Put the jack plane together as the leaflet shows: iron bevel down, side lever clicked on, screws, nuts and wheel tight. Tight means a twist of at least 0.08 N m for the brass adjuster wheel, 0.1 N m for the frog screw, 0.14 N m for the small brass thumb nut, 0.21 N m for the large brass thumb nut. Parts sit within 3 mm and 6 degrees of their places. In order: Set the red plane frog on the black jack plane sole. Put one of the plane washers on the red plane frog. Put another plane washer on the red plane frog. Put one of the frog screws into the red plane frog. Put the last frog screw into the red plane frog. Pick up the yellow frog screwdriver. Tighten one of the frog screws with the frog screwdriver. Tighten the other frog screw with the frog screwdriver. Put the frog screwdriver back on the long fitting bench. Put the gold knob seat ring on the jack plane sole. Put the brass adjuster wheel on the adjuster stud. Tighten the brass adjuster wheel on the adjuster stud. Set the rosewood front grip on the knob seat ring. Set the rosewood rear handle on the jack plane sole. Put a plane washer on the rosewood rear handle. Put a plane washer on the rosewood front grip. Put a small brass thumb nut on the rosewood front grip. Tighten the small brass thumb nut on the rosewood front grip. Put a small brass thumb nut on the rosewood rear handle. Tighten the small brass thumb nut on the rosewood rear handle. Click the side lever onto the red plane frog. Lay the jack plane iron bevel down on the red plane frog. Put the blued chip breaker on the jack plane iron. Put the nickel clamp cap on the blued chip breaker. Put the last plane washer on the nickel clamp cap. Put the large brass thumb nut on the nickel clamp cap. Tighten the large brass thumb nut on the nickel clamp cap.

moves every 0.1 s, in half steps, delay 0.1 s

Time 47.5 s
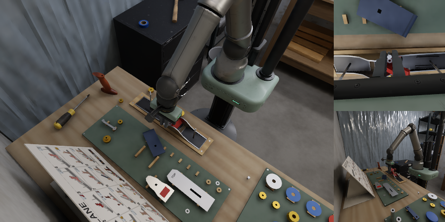C554 R504686367496600502417495556009e551566415

R503500505
R518502522500498500500
R532504540500496500500
R529514537502496502500
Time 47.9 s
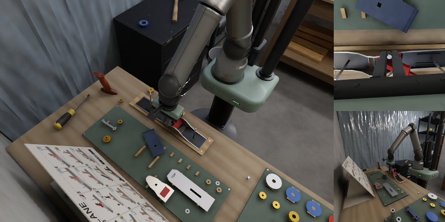C554 R507686371496600502417495555009e553565416

R518528522503498503500
R508532510
R503528505
R500518502
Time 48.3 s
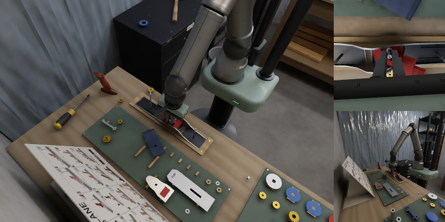C554 R510692375495600504416494554009e554564417

R500510500
R500506500
R500506500
R502504500498504500500
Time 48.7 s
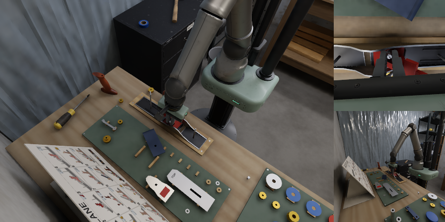C554 R510694375495600504416494554009e552565415

R502502500497508497500
hold
R500504500500500498500
R500508500
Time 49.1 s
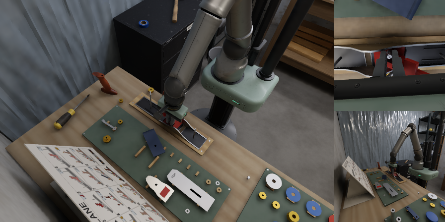C554 R511694375496600502418495557009e552565416

R500512500
R500516500
R500516500
R500516500
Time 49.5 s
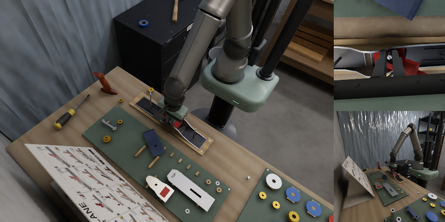C554 R511695375496600502418495556010e551565415

hold
hold
hold
R500500500
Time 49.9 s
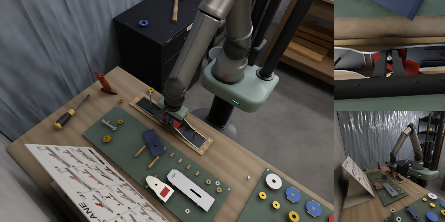C554 R511695375496600502418495556010e551566415

R500488500
R500478500
R500474500
R497474497
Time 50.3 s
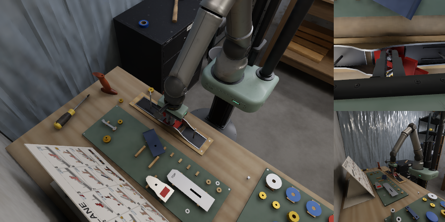C554 R511692375496600502418495557009e552565416

R493476492
R486484481
R478492471
R474496468500498498500
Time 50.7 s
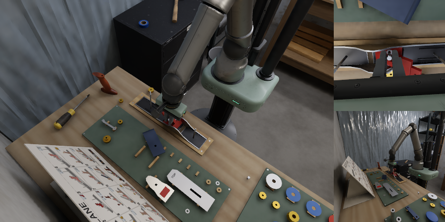C554 R508688372496600503418495557009e554564418

R478496471
R487496483
hold
R500500500498500502500
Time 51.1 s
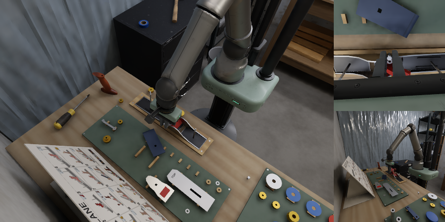C554 R504687367497600503417496556009e550566414

hold
hold
R518502522
R532506542502498500500
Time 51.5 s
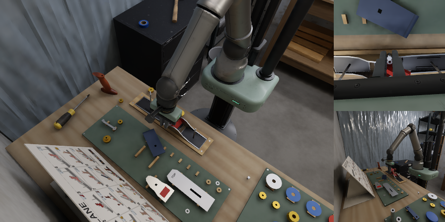C554 R505687368496600502417496556009e551566415

R528516539
R518528522
R508520512
hold
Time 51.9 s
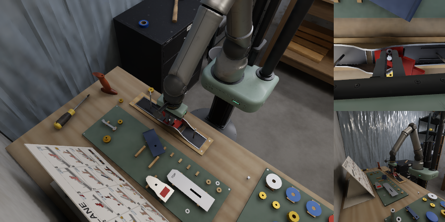C554 R510691375496600503417495555009e553564417

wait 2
R500502500
R500508500
R500512500
R500512500
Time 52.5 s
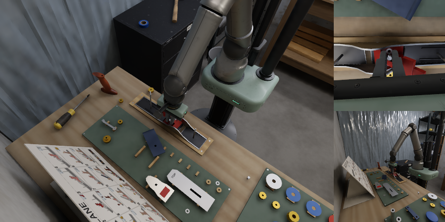C554 R510692375496600503417495555009e552564417

R500510500
R500510500
R500510500
R502510500
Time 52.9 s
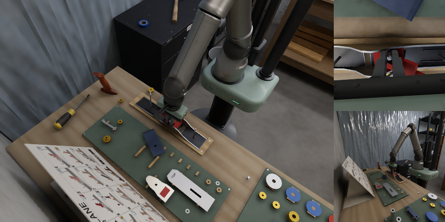C554 R510694375496600503417495555009e551565415

R500500500
hold
hold
hold
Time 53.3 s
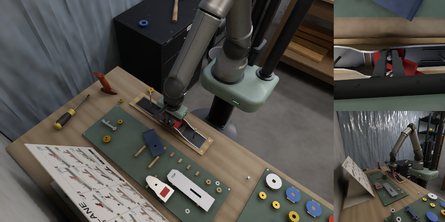C554 R510694375496600503417495555009e551565416

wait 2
R502488500
R502478500
R500474498
R495476495
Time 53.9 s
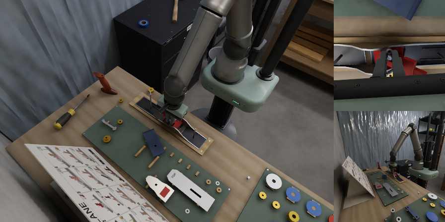C554 R510692376496600502417495555009e553564417

R485482483
R478490471
R475496466
R476498468
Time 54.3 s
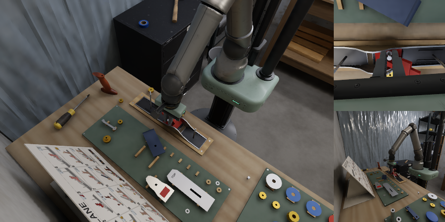C554 R507688372496600503417495555009e553564417

R484500480
hold
hold
hold
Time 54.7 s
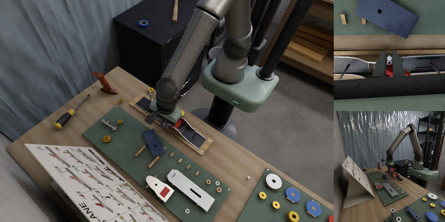C554 R504688367496600503417495555009e550566414

R518500522
R534502542
R530514539
R517526524500498500500
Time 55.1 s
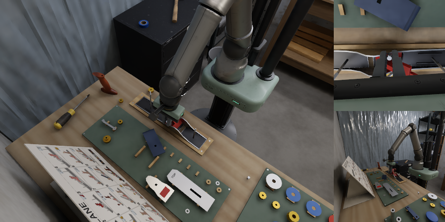C554 R508688372496600502417495555009e553564417

R508518512
R503504505
hold
hold
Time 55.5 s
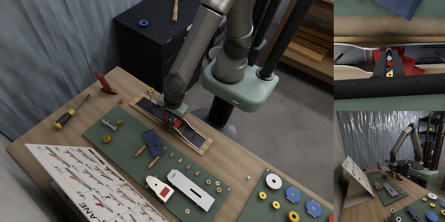C554 R510691375496600502416495554009e553564417

R500504500
R500508500
R500510500
R500512500
